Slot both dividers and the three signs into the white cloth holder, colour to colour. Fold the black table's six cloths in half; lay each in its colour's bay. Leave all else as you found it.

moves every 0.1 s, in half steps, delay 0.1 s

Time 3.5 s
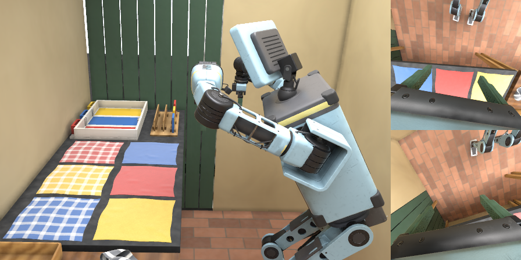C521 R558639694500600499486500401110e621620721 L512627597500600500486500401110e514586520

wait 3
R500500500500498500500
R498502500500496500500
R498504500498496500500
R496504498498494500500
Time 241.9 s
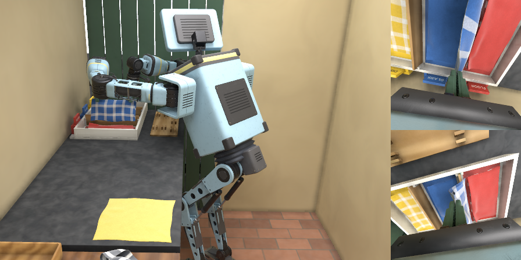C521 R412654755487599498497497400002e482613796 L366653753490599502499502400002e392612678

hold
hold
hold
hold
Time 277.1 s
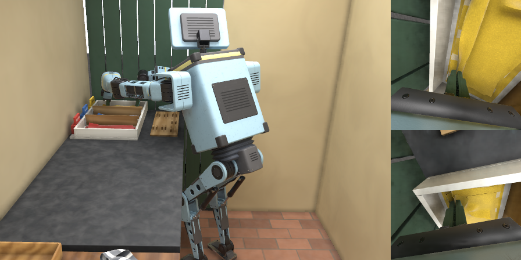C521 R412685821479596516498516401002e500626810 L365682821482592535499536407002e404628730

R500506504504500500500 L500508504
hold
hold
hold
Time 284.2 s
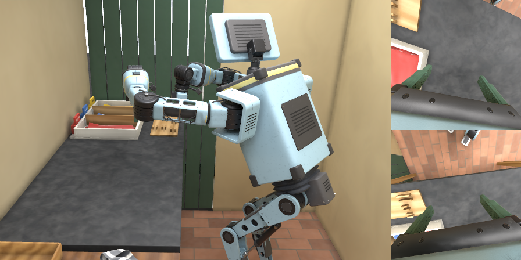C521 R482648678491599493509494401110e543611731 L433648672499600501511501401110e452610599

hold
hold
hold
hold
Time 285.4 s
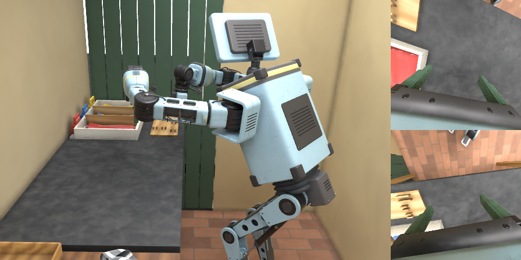C521 R481649679491599493509494401110e543611730 L432648672500600501512501401110e453610599

done
